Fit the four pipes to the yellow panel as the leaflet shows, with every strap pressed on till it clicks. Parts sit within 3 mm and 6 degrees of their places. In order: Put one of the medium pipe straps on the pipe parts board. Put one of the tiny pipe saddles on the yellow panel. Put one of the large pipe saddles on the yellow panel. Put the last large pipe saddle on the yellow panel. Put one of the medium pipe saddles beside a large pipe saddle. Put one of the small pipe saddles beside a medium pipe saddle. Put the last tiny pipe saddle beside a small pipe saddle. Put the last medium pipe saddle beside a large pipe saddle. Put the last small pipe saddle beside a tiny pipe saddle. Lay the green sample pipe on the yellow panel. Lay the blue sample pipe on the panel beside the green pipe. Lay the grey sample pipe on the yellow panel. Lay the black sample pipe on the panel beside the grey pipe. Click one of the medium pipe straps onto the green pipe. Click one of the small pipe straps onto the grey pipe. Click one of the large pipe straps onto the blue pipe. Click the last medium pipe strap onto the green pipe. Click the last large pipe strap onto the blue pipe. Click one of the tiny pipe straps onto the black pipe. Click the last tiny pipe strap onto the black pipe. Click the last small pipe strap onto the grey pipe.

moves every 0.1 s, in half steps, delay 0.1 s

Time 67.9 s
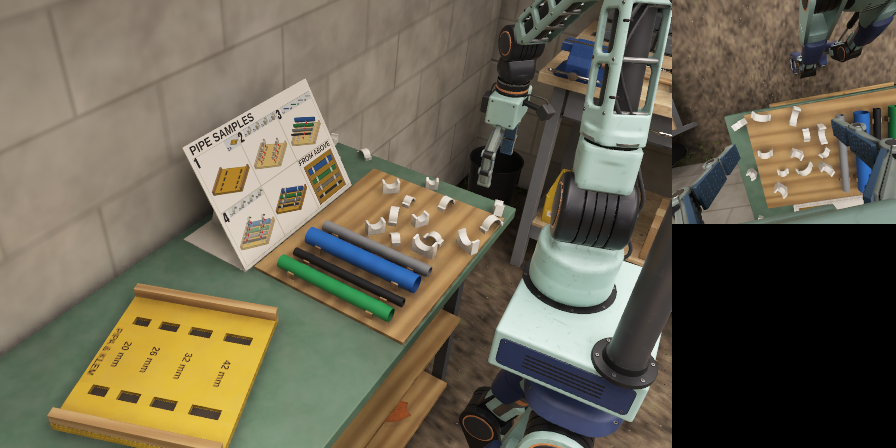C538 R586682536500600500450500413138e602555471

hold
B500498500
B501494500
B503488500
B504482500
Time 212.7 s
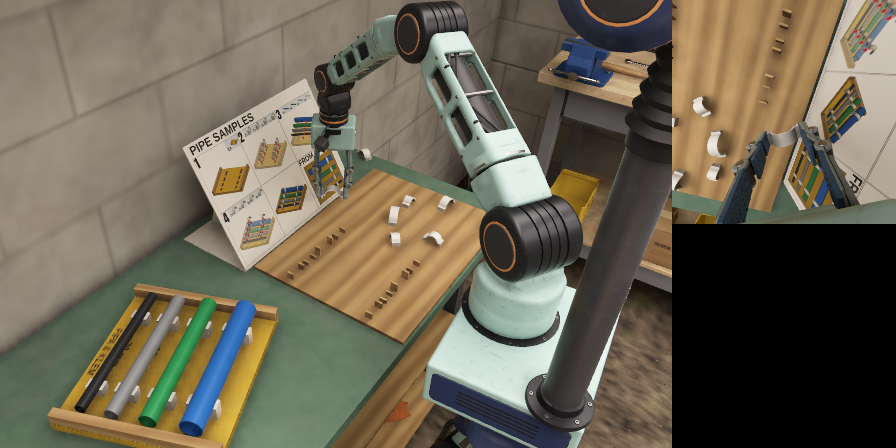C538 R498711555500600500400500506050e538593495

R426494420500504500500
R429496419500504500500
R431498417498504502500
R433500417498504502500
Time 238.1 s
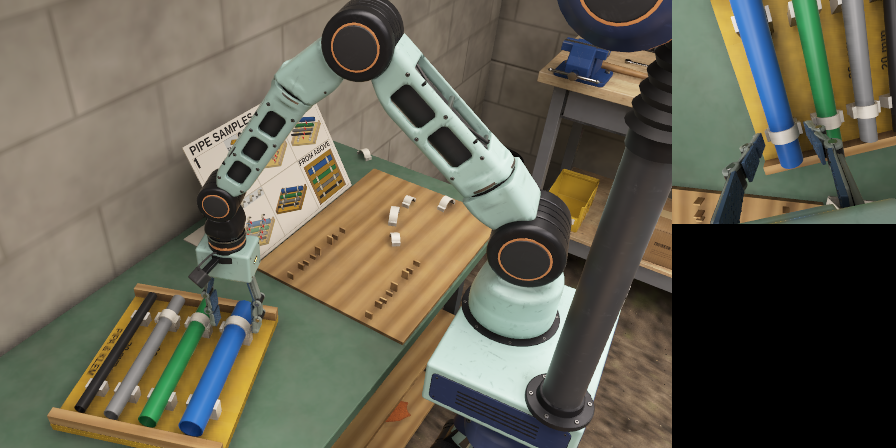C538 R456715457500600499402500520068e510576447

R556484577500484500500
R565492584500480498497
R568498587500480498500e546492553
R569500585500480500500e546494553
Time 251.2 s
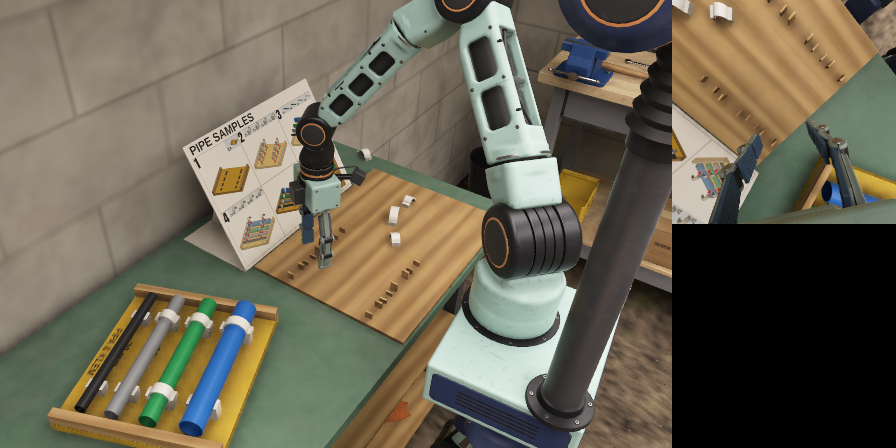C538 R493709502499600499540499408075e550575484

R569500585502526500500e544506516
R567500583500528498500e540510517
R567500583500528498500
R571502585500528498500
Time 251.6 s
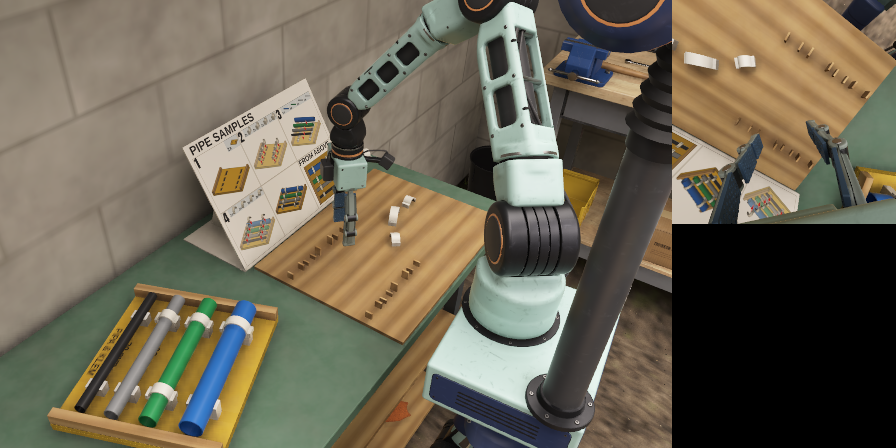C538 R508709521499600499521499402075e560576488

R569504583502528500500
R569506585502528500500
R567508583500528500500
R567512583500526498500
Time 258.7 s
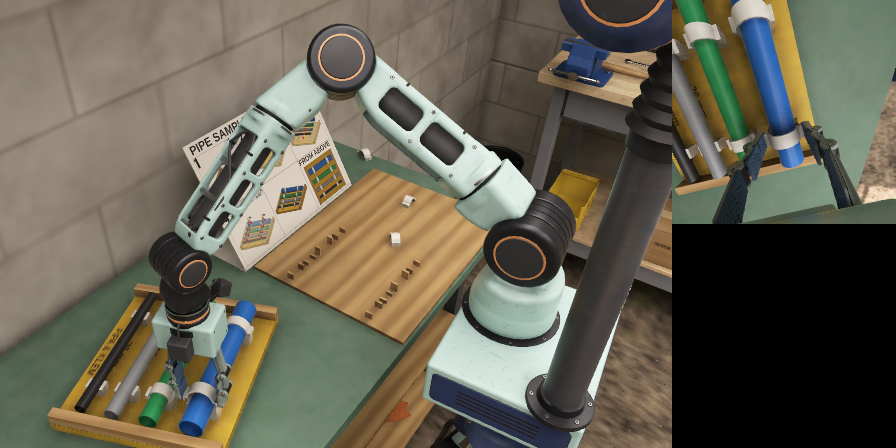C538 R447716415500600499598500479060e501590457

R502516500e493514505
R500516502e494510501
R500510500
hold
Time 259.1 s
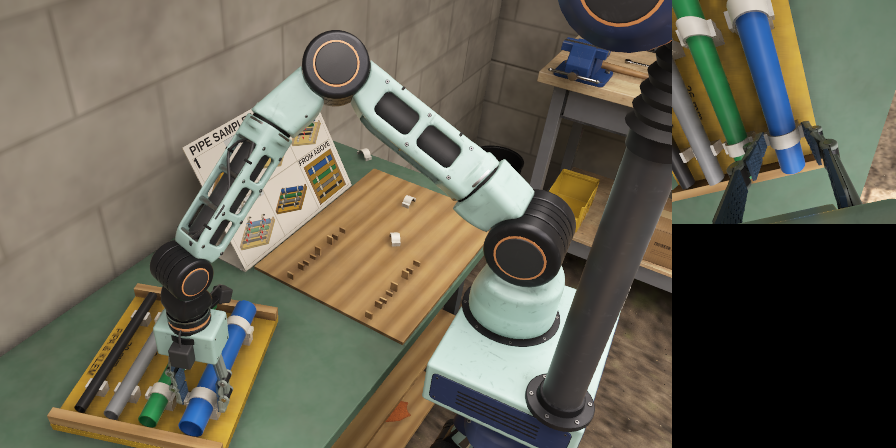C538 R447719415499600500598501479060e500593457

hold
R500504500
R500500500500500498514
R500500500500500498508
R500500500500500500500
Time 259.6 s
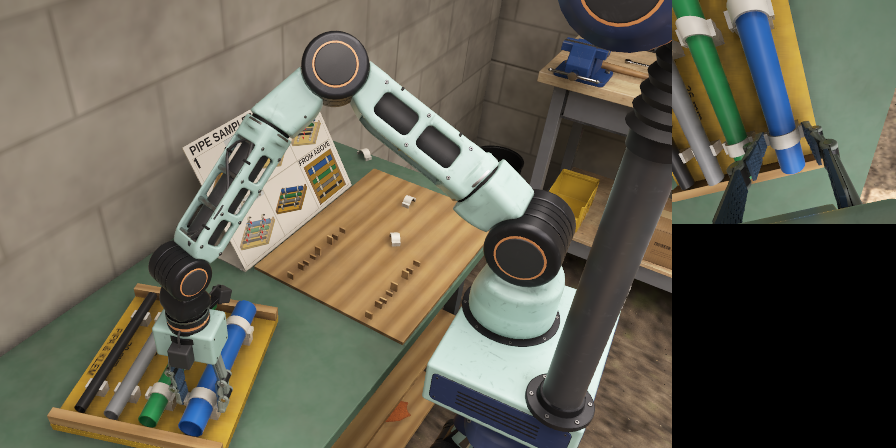C538 R447719415500600500598500479062e500593457

hold
R502496500
R500478500
R503458505500502500500
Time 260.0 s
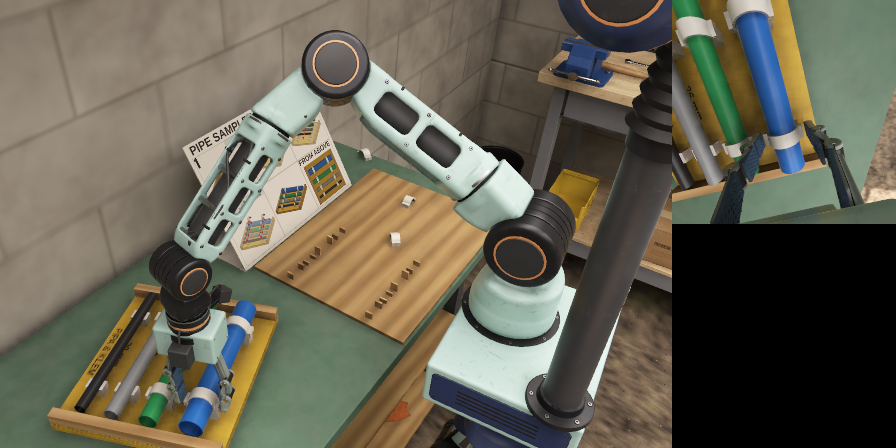C538 R447719415500600500598500479068e500592457

R526456525500510500500
R555468548500518500500
R570482565500522500500
R577492574498524500485
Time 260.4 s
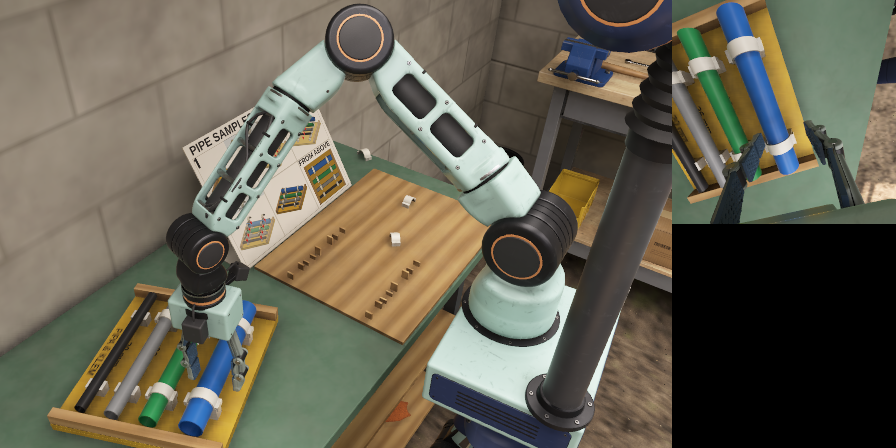C538 R455711422499600500595501470068e507584459

R578498576498526500500e563464533
R578500578500526498500
R574500578500526498500
R574500580500526498500
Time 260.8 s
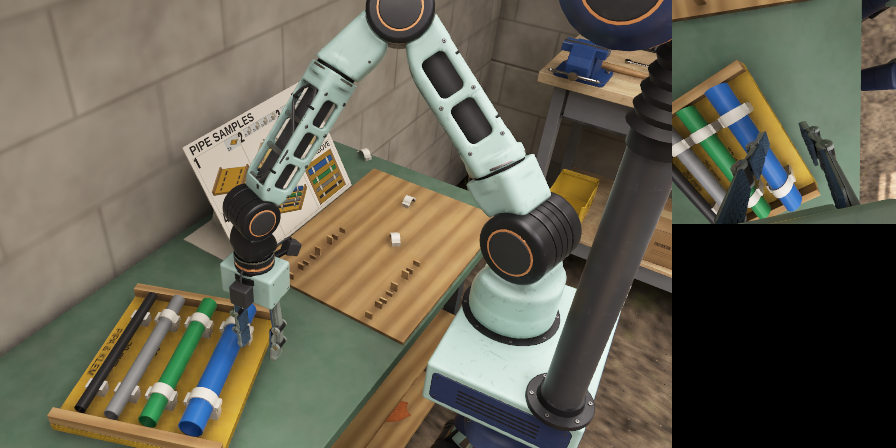C538 R471710439499600500588501452053e522575465

R574498580500526498500
R573500582500526498500
R569500581500526500500
R567500583500526498500e561488521
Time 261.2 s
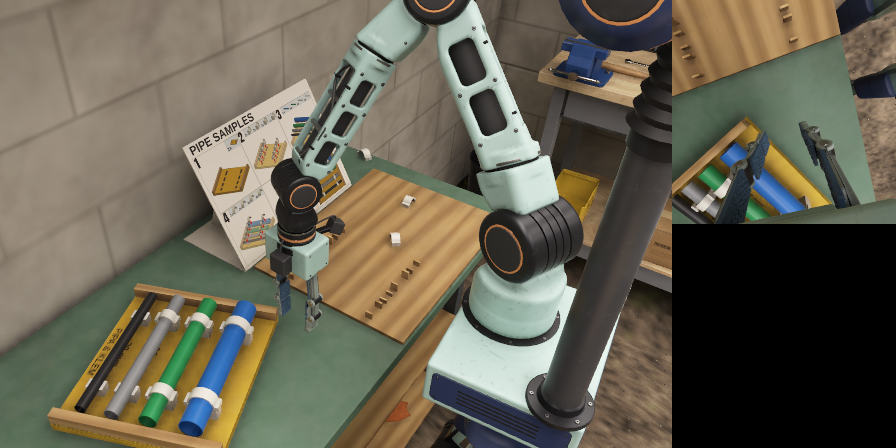C538 R487710457499600500577500436053e535569469

R569500585500526498500
R566500587500526498500
R564500586500526500500
R564500586500526500500
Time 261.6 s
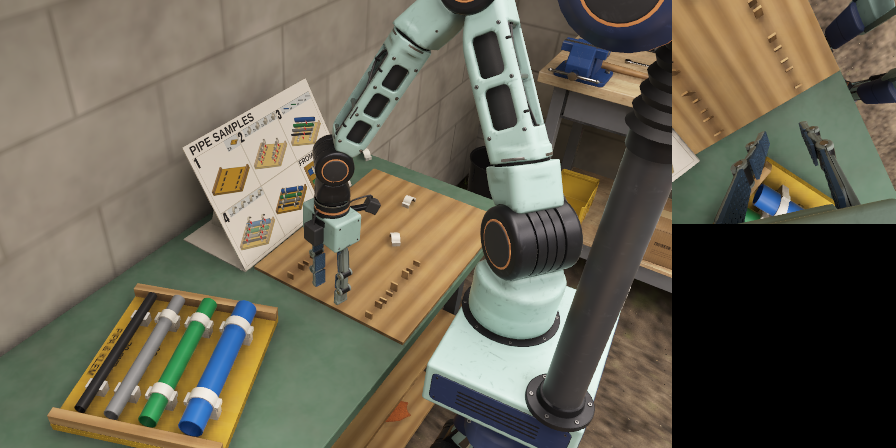C538 R501710476499600499563500422053e548567473

R564500588502526498500
R560500589502526498500
R557500591500526498500
R559500593500526498500e550514527
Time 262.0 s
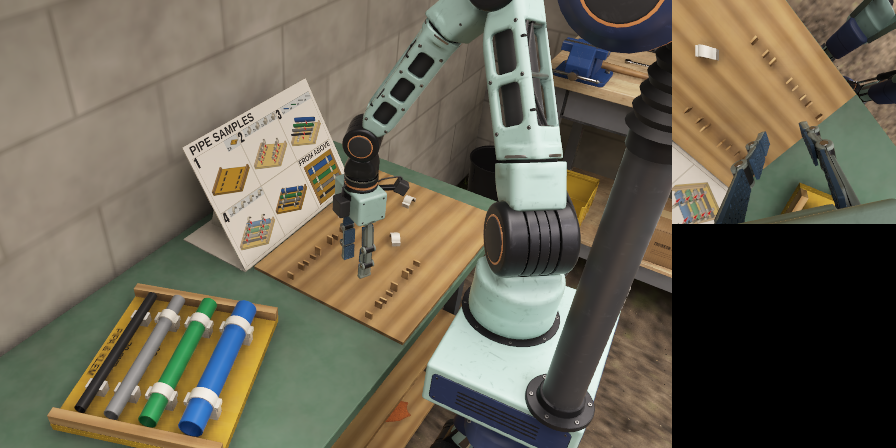C538 R514710495499600500546500411053e560567477

R557500591502526500500
R555500591502526500500
R555502593500526498500
R551508594500526498500
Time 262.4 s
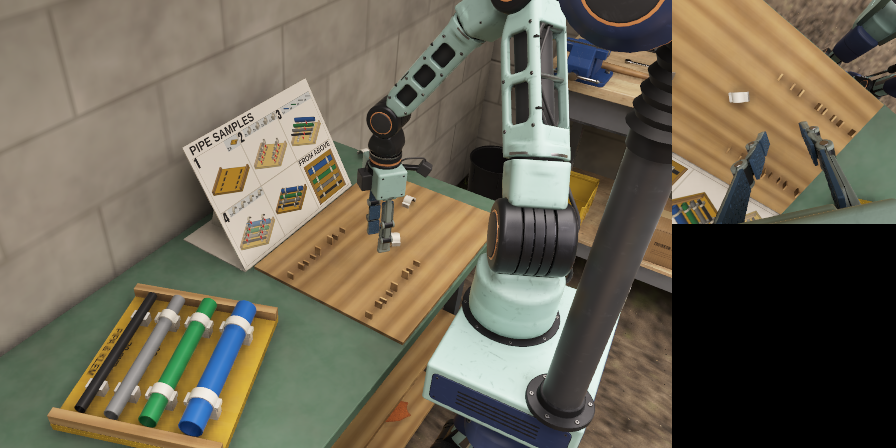C538 R526710516499600499527500404053e570571483

R548516589502524500500
R541522578502522500500
R529530558502516498500
R517534533502508498500
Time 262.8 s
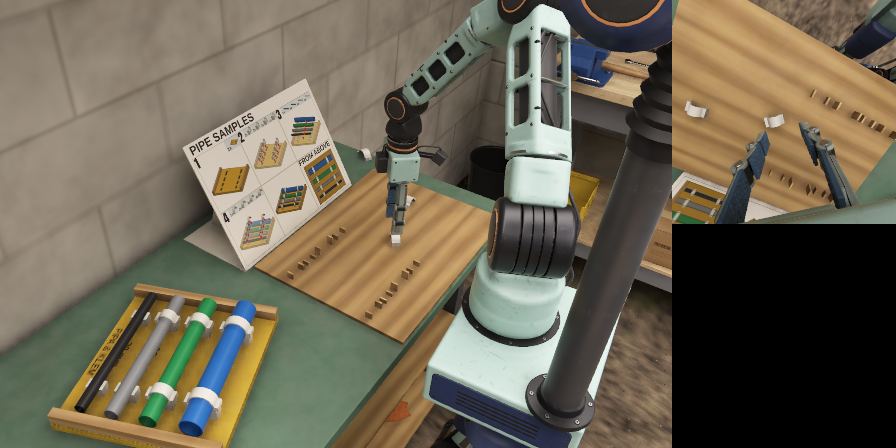C538 R536714534499600499510499401053e576578490

R506522513
R501506504
R500500500
hold
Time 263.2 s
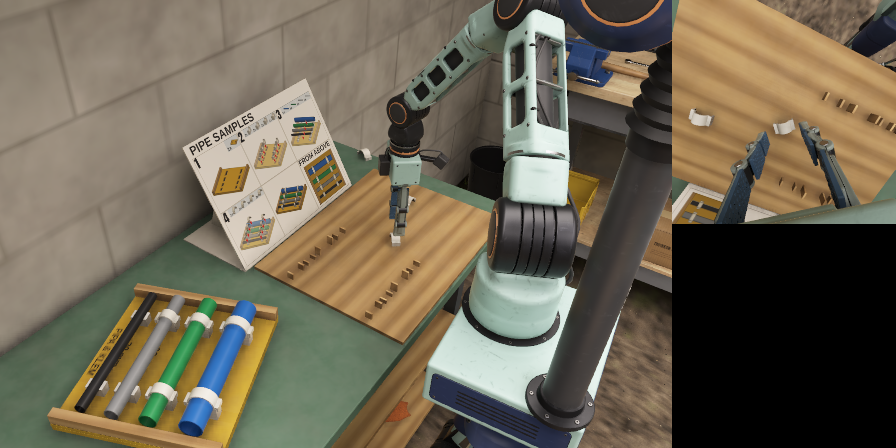C538 R537718537500600500508500400053e576582494

R500502500
R500514500500502500500
R498530500
R498538500
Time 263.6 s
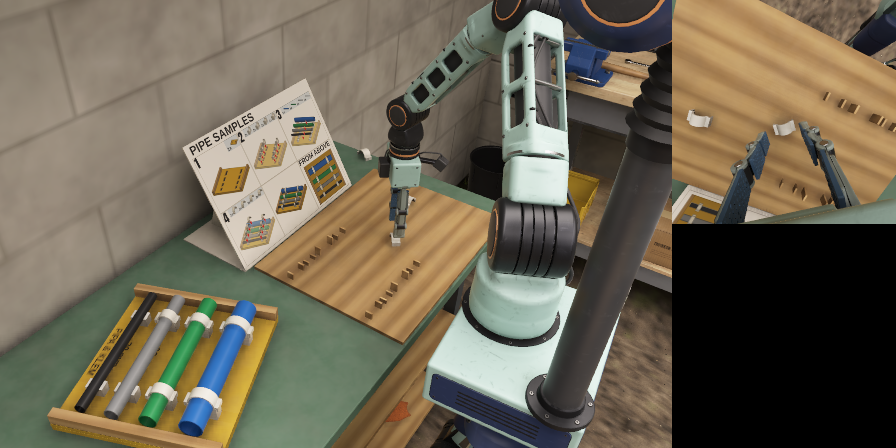C538 R537720537500600500507500400053e575582494

R500536500
R500528500
R500520500e502514511
R500512500
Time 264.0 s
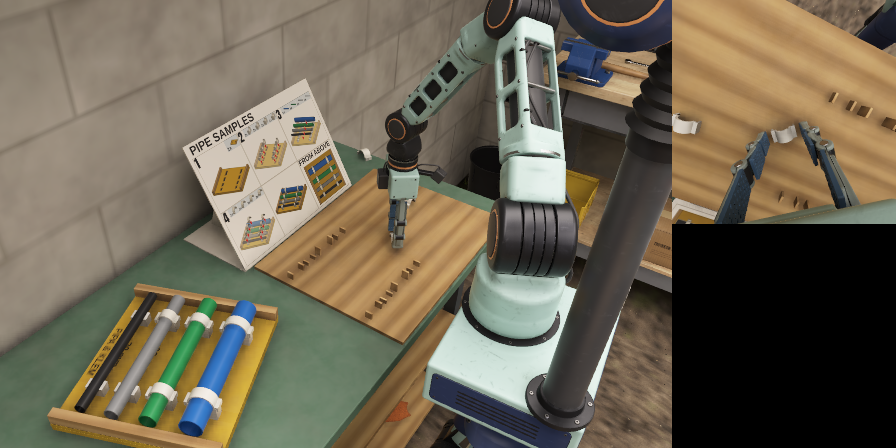C538 R537727537500600500507500400053e573587498

hold
hold
R500498500500500500476
hold
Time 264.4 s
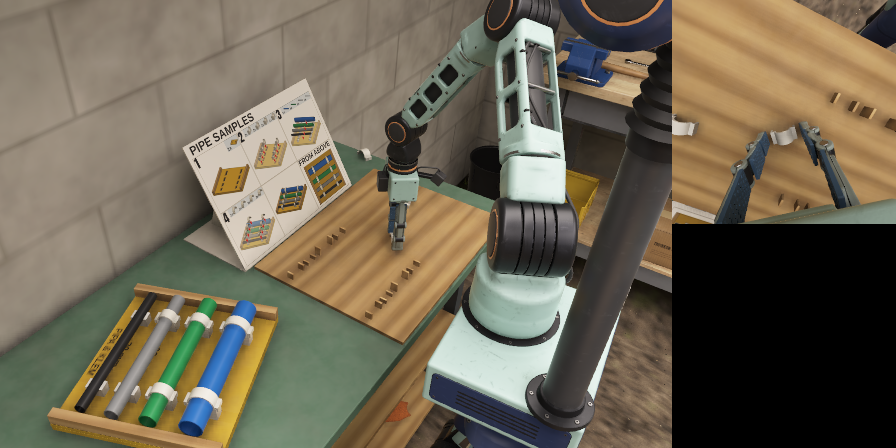C538 R537728537500600500507500400053e574588499

hold
hold
hold
hold
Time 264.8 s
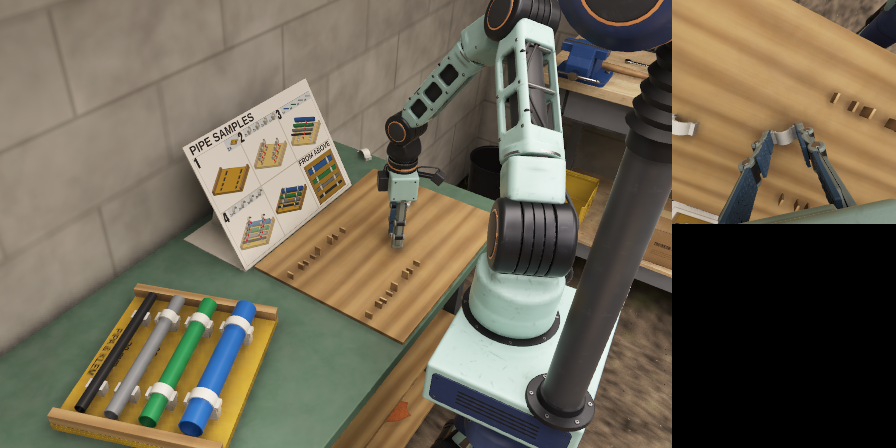C538 R537728537500600500507500400038e574588499

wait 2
R498478500
R494454497500498500500
R478440488500492500500
R455436476500488500500
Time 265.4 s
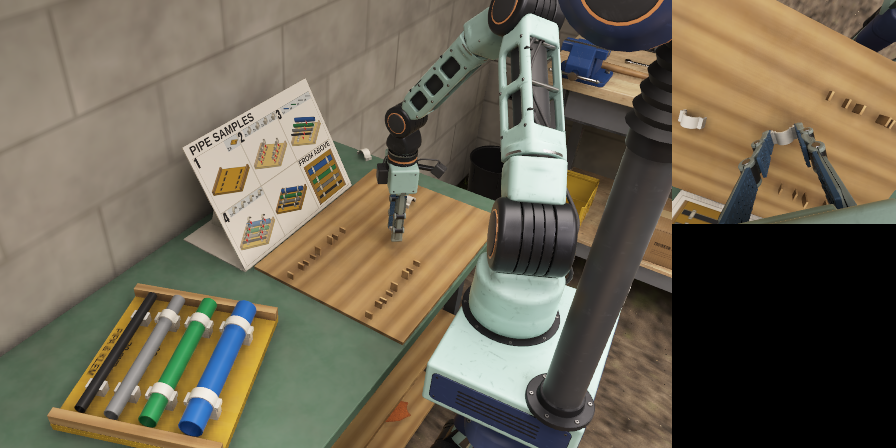C538 R536721537500600500508500400038e574585496

R431450466500482500500
R414466457500476500500
R407484451498474500500
R405494451498474500500
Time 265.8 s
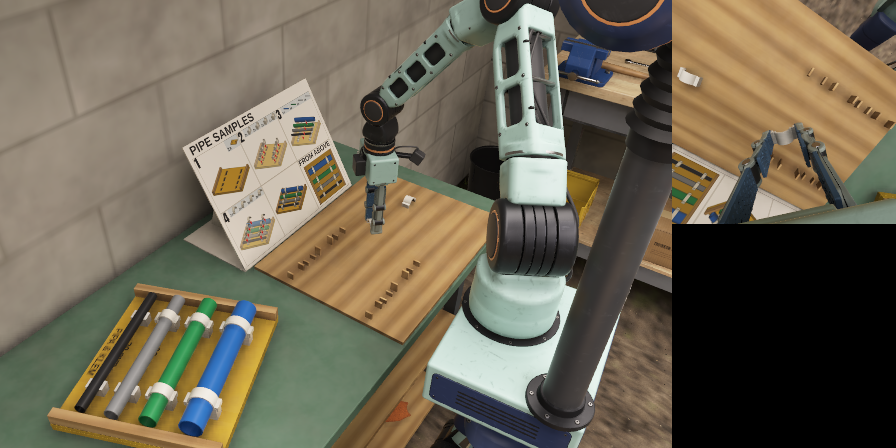C538 R520712528499600501523501403038e569578491

R405498451500472500500
R407500451500472502500e455510504
R405500451500474502500e455516504
R407500451500474502500
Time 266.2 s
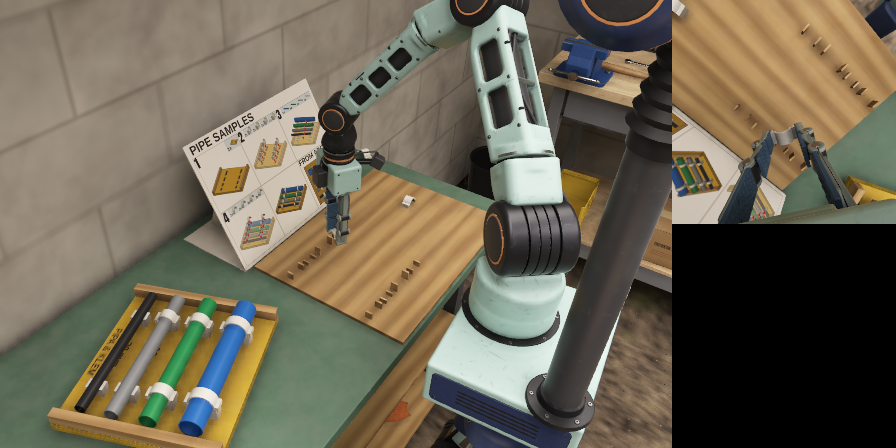C538 R500711517500600500543500410038e558579490

R405500449500474500500
R405500451500474500500
R405502453500474502500
R407502451500474502500
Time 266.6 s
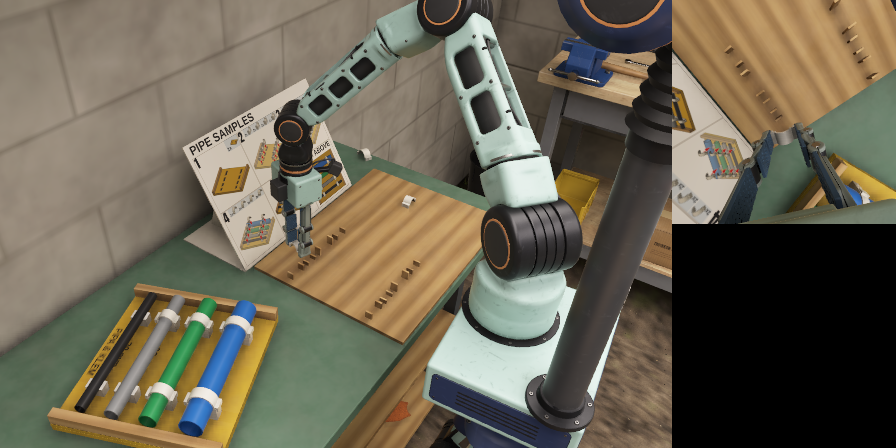C538 R480711506500600500560500420038e545582490

R405500449500472502500
R403500449500472502500
R405500451500474500500
R405500451502474500500e437538489
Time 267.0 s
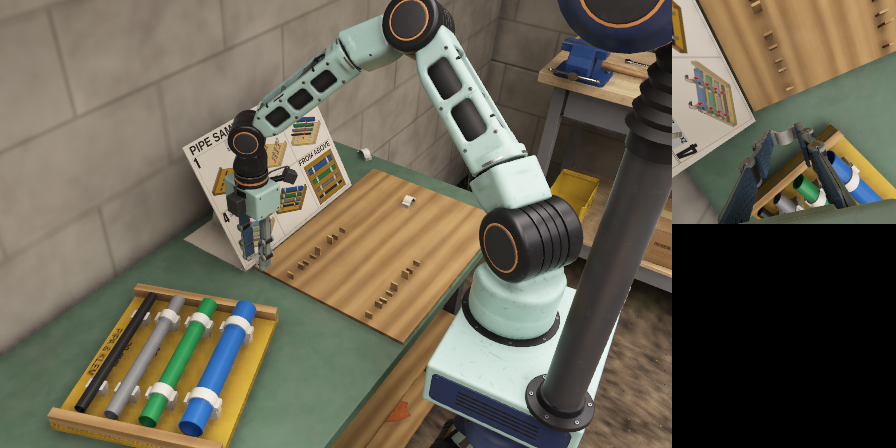C538 R459711495499600499575500434038e532588489

R405500451502472502500
R407500451502474502500
R405500451500474502500
R403500449500474500500
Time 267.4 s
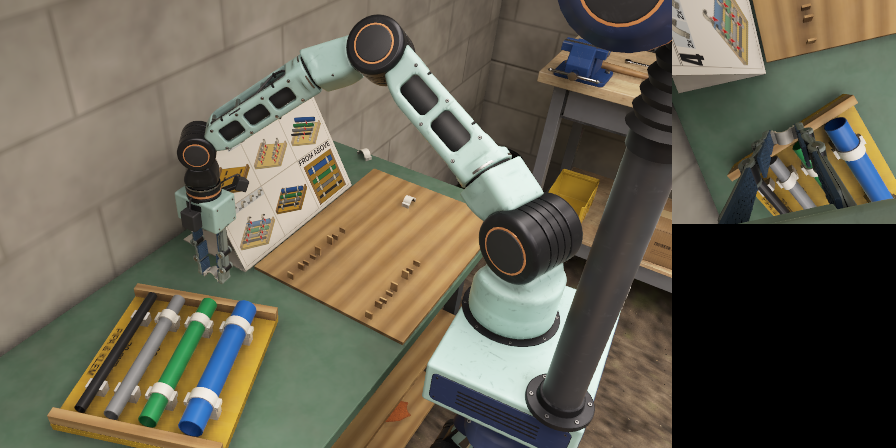C538 R439711484499600499587500450038e518597485

R405502451502474500500
R407504451502474502500
R412510454502474502500
R422518460500478502500
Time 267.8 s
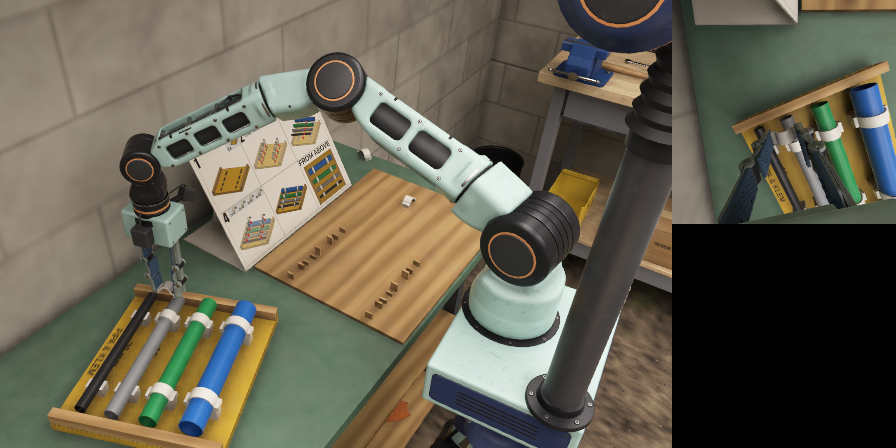C538 R418712473500600499595500468038e502609476

R444526470500484502500
R463530481502490502500
R483520493502496502500
R494506497
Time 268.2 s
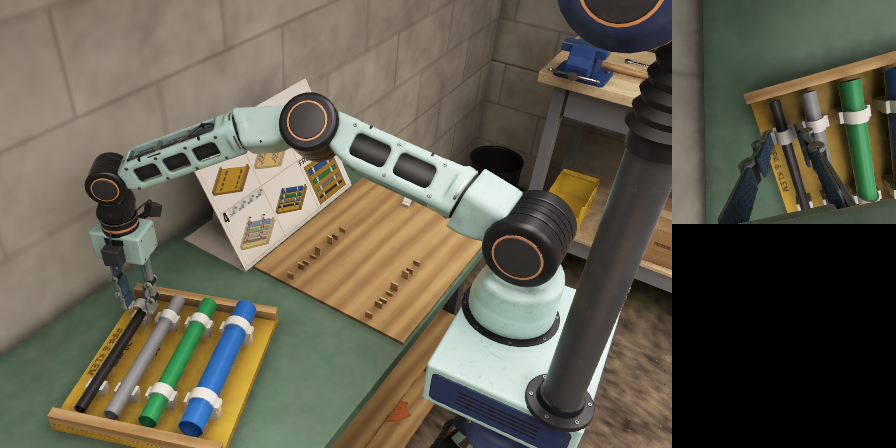C538 R408717467500600499598500479038e492621467

hold
hold
R500508500
R500514500
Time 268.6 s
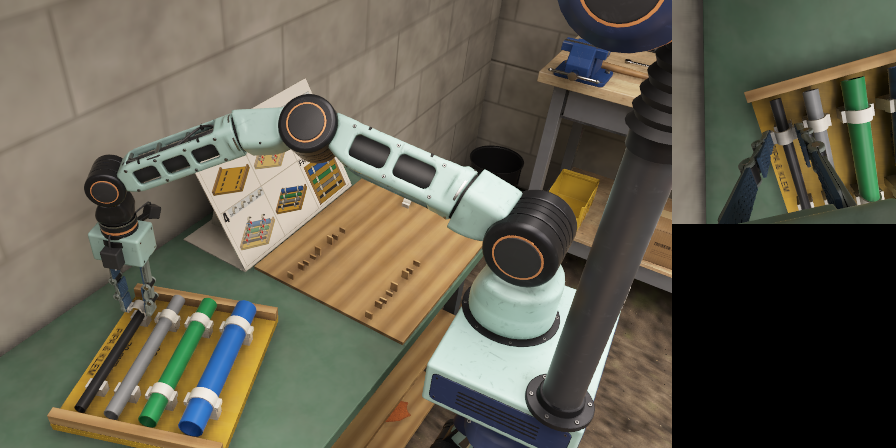C538 R407718467499600499598501479038e492622467

R500518500
R500516500
R500516500
R500514502
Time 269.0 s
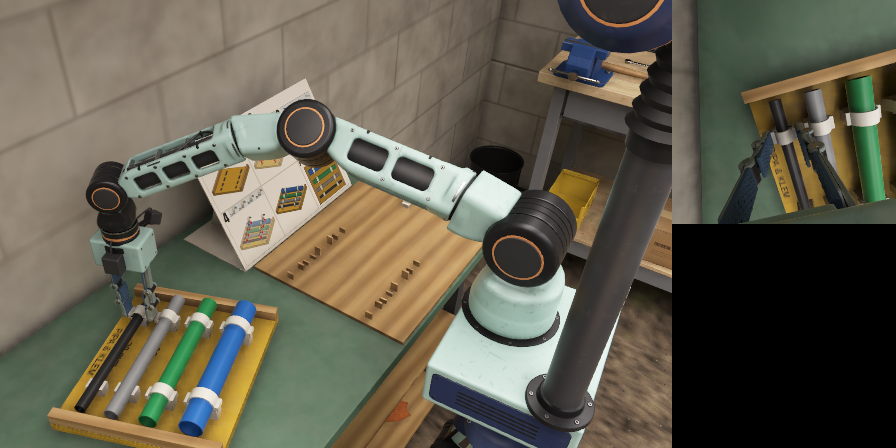C538 R407721467499600499598500479038e491624467

R500510502
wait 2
R500504500
R500500500500500500514
R500500500500500500504
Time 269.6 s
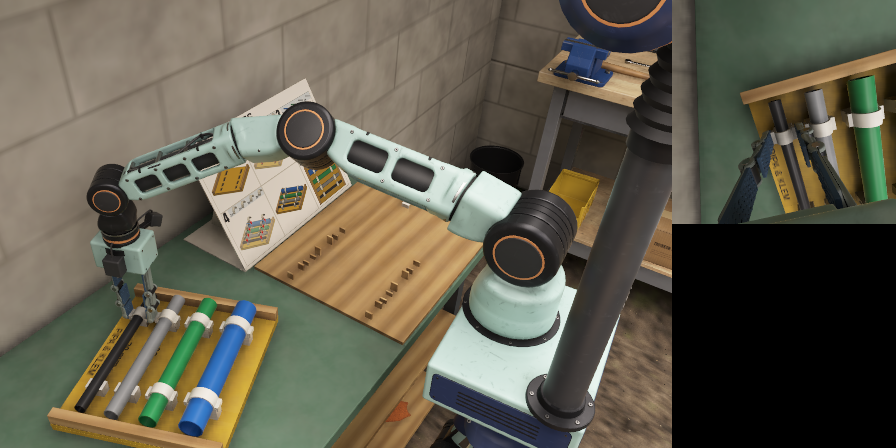C538 R407722467499600499598500479038e491625467

hold
hold
R500496500
R500478500
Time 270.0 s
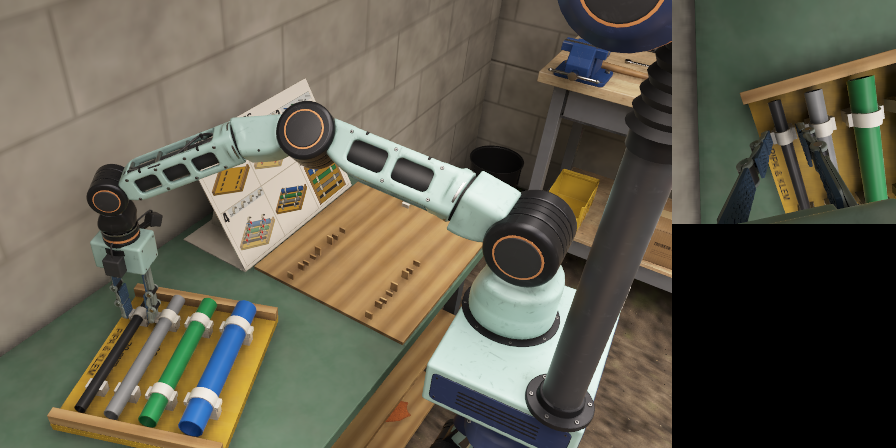C538 R407722467499600499598500479042e491624467

R507458505500502500500e510476512
R532452524500512500500
R559462545500522500500
R577476558498530500500
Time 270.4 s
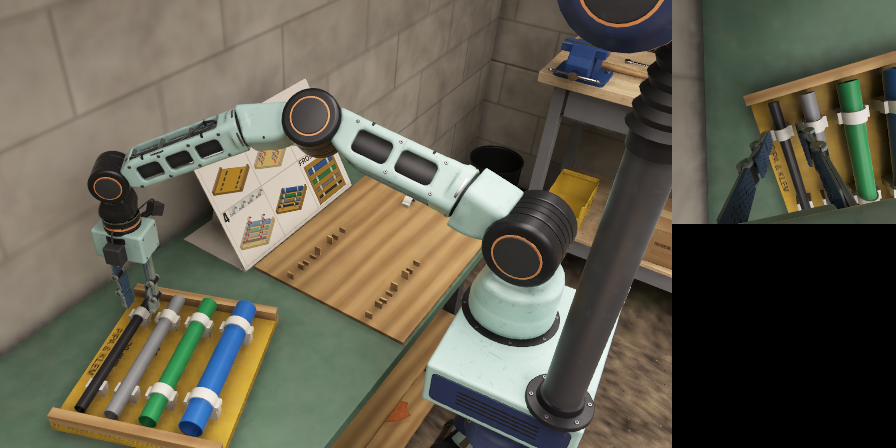C538 R410715469499600500597501475042e495618470

R584488563498534500511
R586496564498534498500
R588498566500534498500e564460543
R588498566500534498500
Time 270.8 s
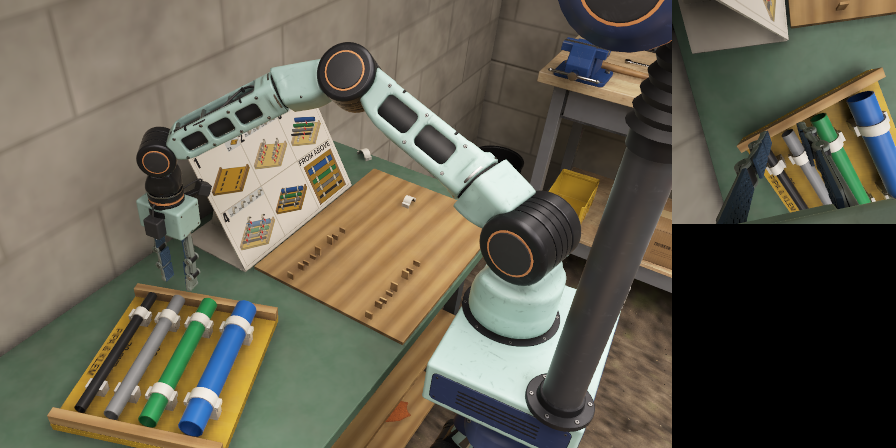C538 R427711482499600500588501453051e508605481

R586498564498534500500
R586500564498534500500
R588500564498534498500
R586500564500534498500
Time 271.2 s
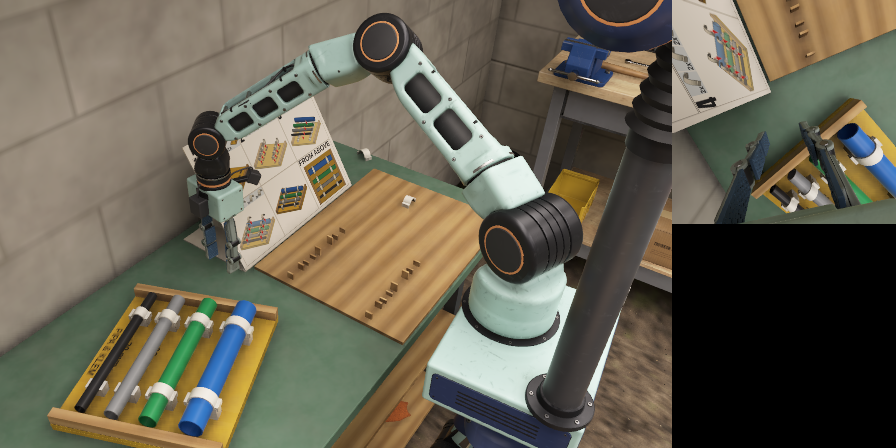C538 R447711497498600500573501431053e523596489

R588500566500534498500
R588500566500534498500
R586500564500534500500e560484518
R588500564498534500500
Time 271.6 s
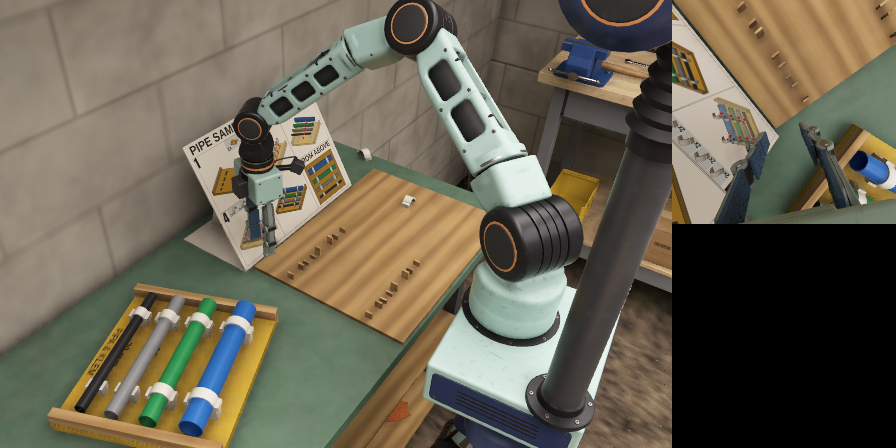C538 R465711511499600500553500415053e535590492

R588500566500534500500
R586500564500532498500
R586500564500534498500
R586500564500534500500
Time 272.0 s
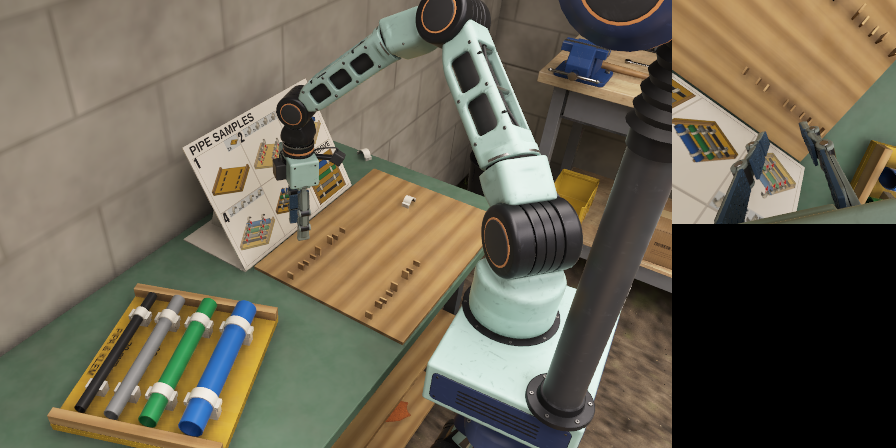C538 R484711526499600500529500404053e547588495

R586500564500534500500
R586500564500534500500
R586500564500534498500
R588500566500534498500e547510512
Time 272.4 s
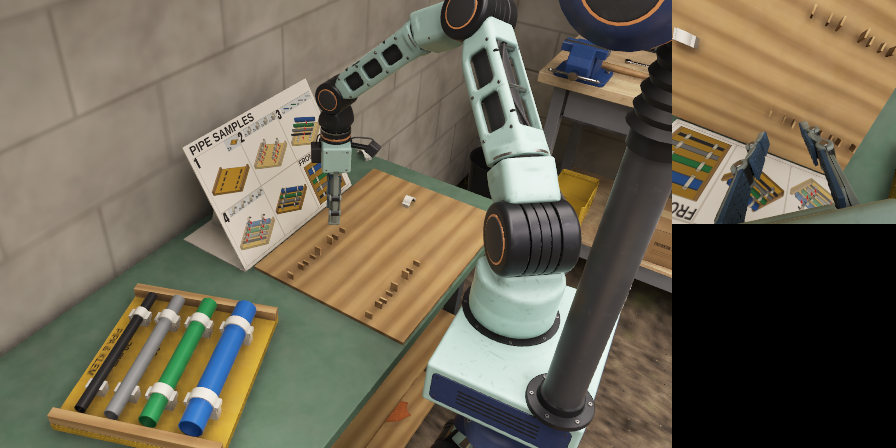C538 R503711540499600500504500400053e557587497

R586500564500532500500
R588500566500534500500
R586500564500534500500
R586502564500534500500
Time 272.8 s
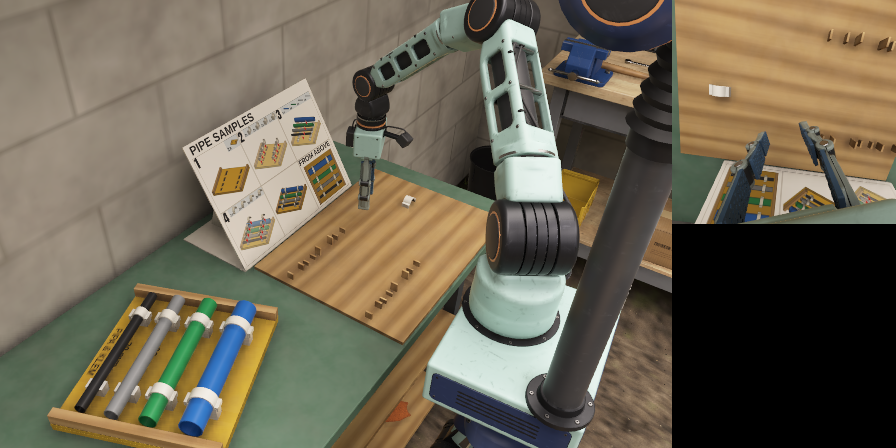C538 R522711555499600500478499402053e567589500

R588504564500534498500
R581510561500532498500
R570518553502528500500
R554526540502520500500
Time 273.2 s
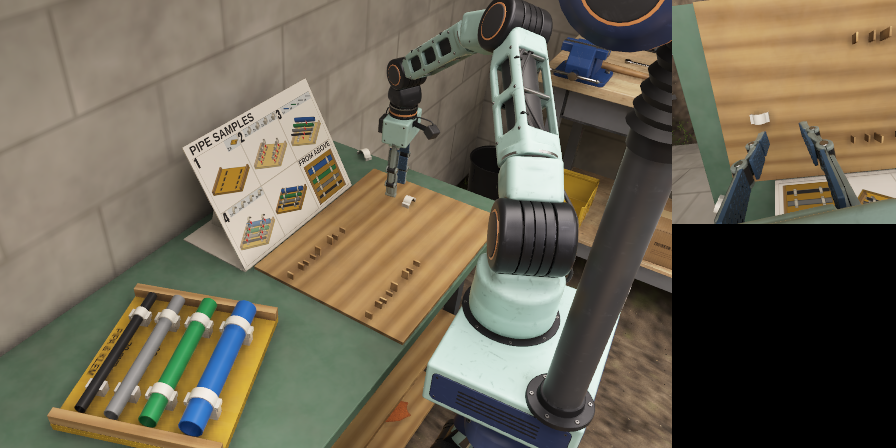C538 R540712569499600499454499411053e573595503

R534530524502512498500
R512520510502506498500
hold
R500500500
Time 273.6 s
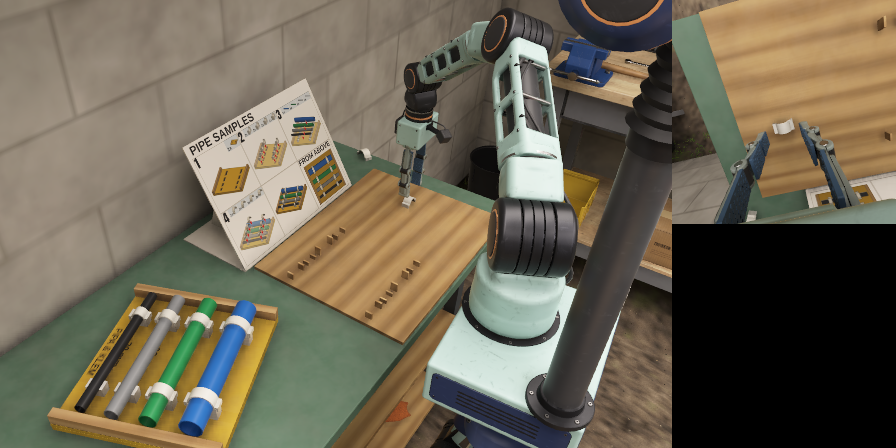C538 R548718575499600500445499417053e576600506

hold
R500504500
R500514500
R500528500
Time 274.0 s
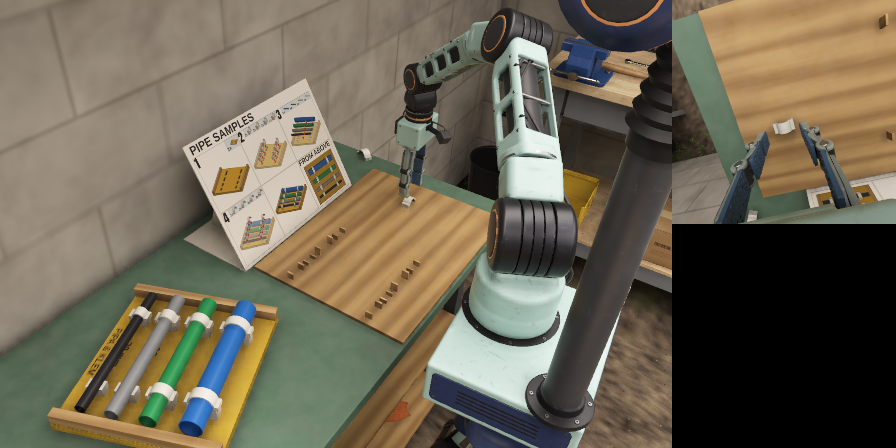C538 R548718575499600500445500417053e576600506

R500536500
R500538500
R500530500
R500520500500500500500
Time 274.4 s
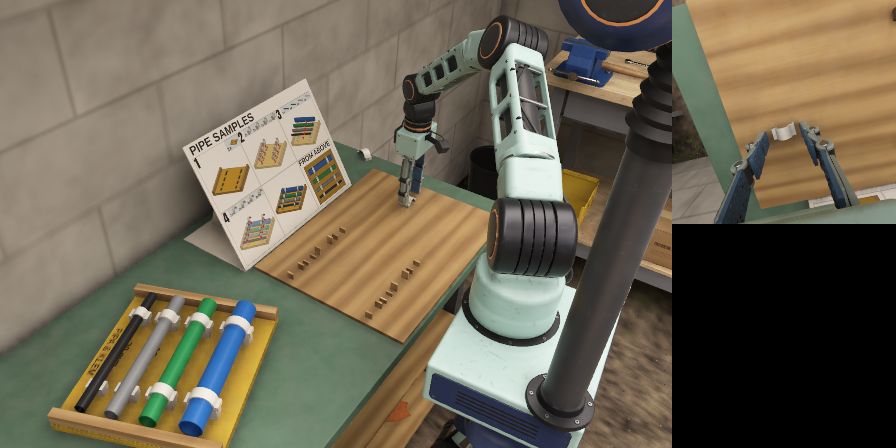C538 R548725575499600500445500417053e575605508

hold
hold
R500500500500500500476
hold
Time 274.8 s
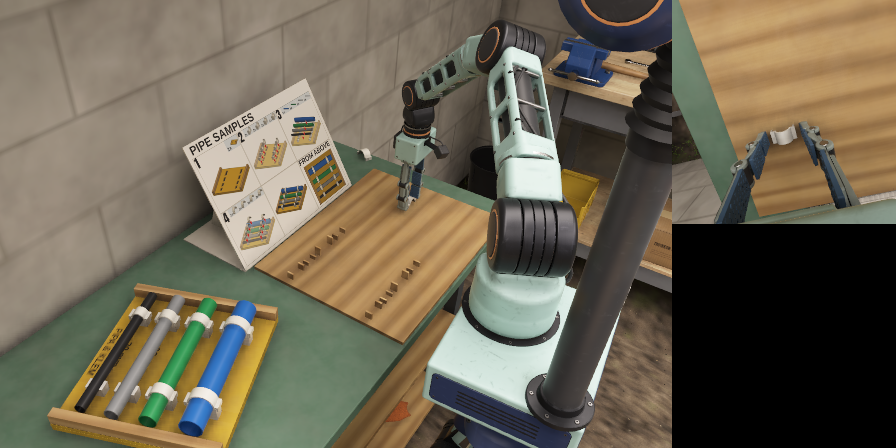C538 R548728575499600500445500417053e575606508

hold
hold
hold
hold
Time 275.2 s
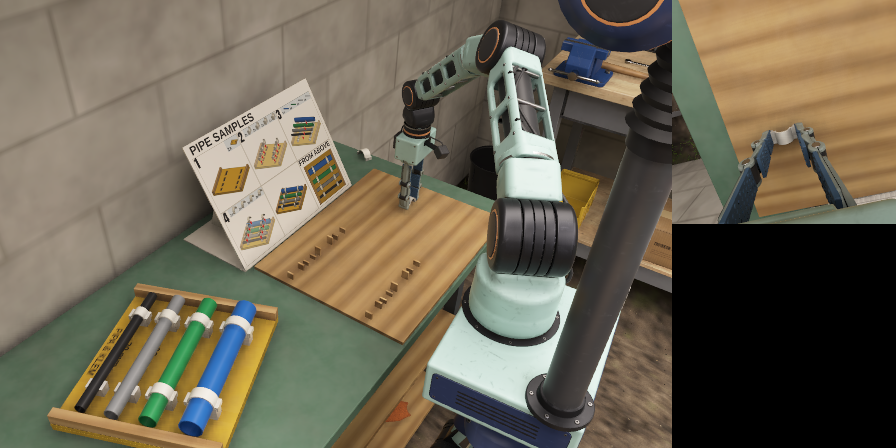C538 R548728575499600500445499417038e575606509

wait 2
R500476500e509488495
R494452497500498500500
R476436484500492500500
R455438466498486500500
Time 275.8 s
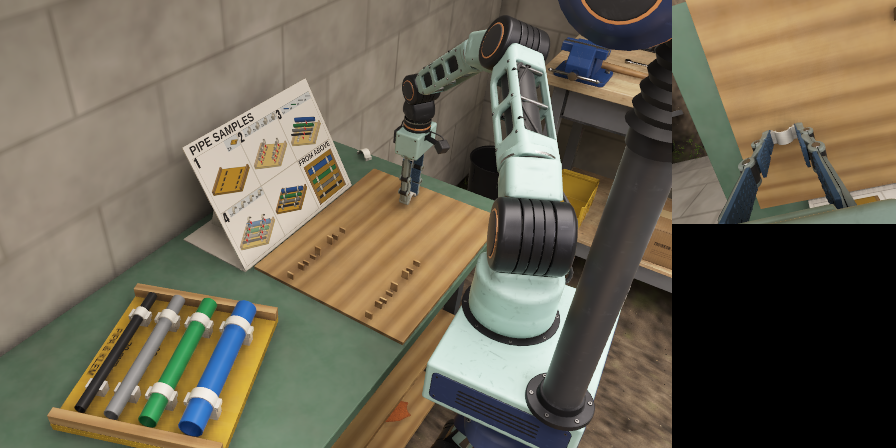C538 R548722575499600500445500416038e576603507

R433450452500480500500
R421470440498474500500
R416486435498472500500
R414494434498472500500
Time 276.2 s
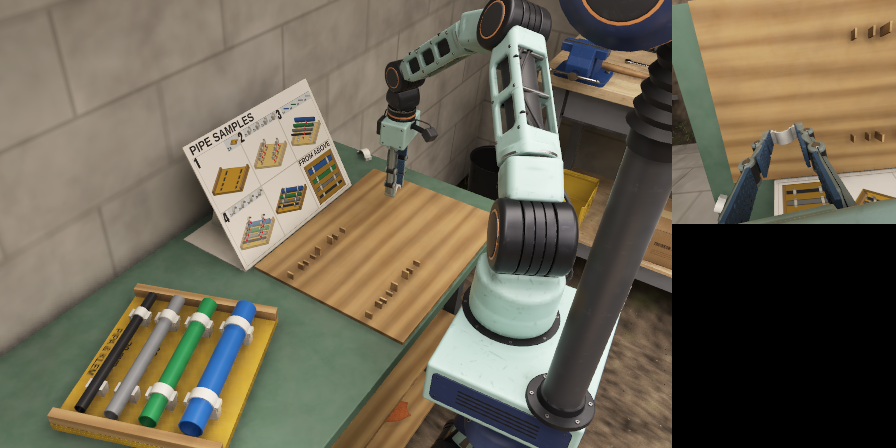C538 R535712564499600500458500409038e571592502

R414498434500472502500e470484487
R416500433500472502500e469488489
R415500430498470500500e464488488
R415500430498470500500
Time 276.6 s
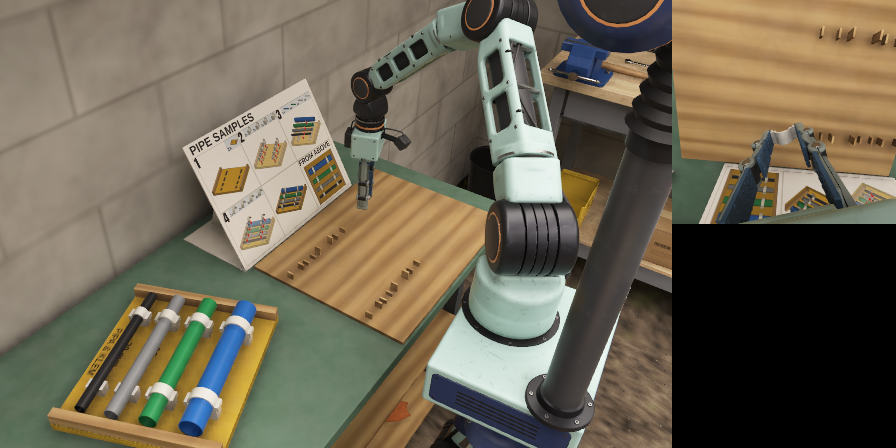C538 R516711549499600500479500402038e564587498

R415500429500472500500
R417500429500472500500
R417500429498472502500
R419500429498472502500
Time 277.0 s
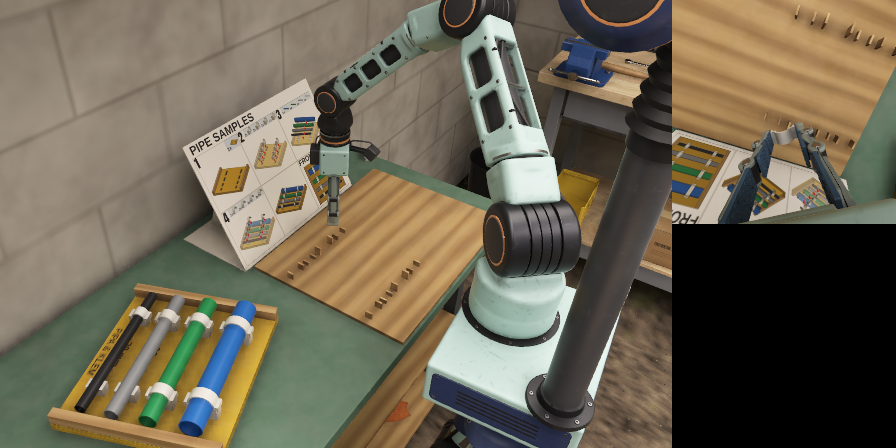C538 R498711534500600500501500400038e554585495

R419500427500470502500
R419500427500470500500e453504488
R419500427500472500500e453508490
R419500427500472500500e452508486
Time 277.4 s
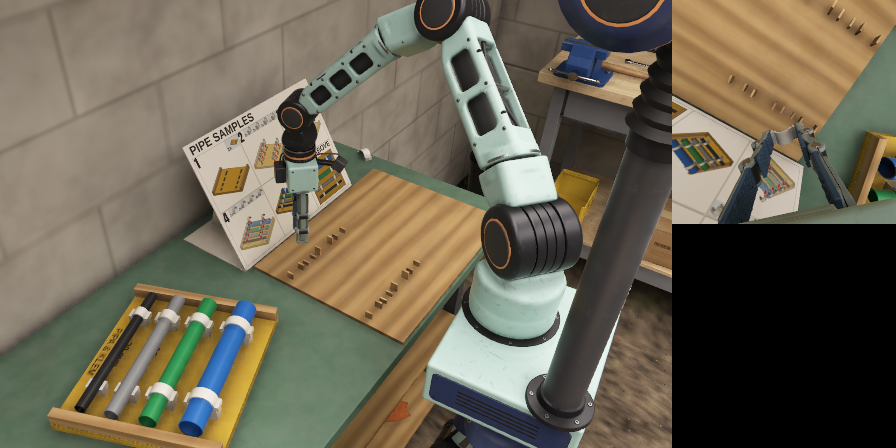C538 R481711517499600499523499403038e543585492

R421500426500472502500e450510483
R422500424500472502500e448512483
R422500424500472500500e447516481
R420500421500470500500e445518478
